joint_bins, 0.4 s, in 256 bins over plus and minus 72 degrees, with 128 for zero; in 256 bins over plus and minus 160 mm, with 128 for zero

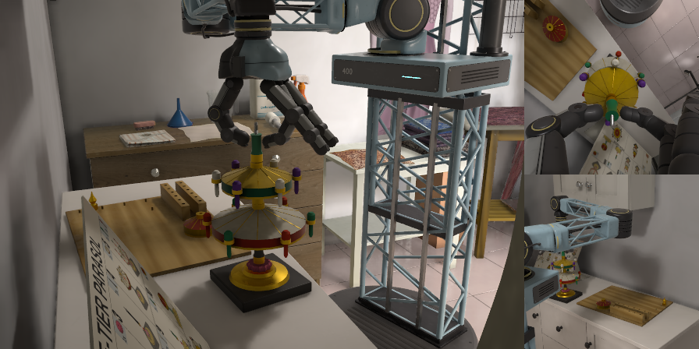R joints 29 89 97 101 -87 96 -47, 695 221 1070, 0 0 -100, -49 87 0, 25, tips 0 -25 158, 30 122 159, 0 23 160, -30 125 157. Torso joints 638. Base. Camera 1204 898 1283, -58 -76 -30, -79 61 -2

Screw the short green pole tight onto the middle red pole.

128 129 129 129 127 128 67 42 128 128 128 128 128 128 128 128 128 128 128 128 130 128 128 128
